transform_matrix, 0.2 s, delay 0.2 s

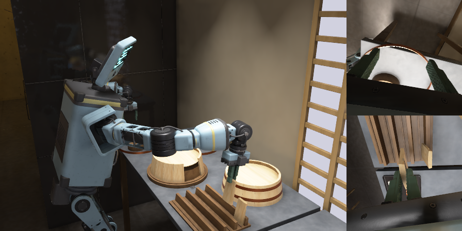R 417 -644 218, -17 -2 -99, 98 9 -17, 10. L 371 500 131, 0 -2 -100, 100 2 0, 88. Base. Camera -301 -1572 884, 42 85 -32, 89 -45 -1
right matrix: -0.096 0.981 -0.171 0.417 0.995 0.094 -0.016 -0.644 0.001 -0.172 -0.985 0.218; gripper: 0.010
left matrix: -0.019 1.000 -0.003 0.371 1.000 0.019 -0.017 0.500 -0.017 -0.003 -1.000 0.131; gripper: 0.088
base: 0.000 0.000 0.000

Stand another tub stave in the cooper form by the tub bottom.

right matrix: -0.583 0.802 -0.128 0.435 0.812 0.576 -0.094 -0.540 -0.002 -0.159 -0.987 0.244; gripper: 0.000
left matrix: -0.019 1.000 -0.003 0.372 1.000 0.018 -0.017 0.500 -0.017 -0.003 -1.000 0.131
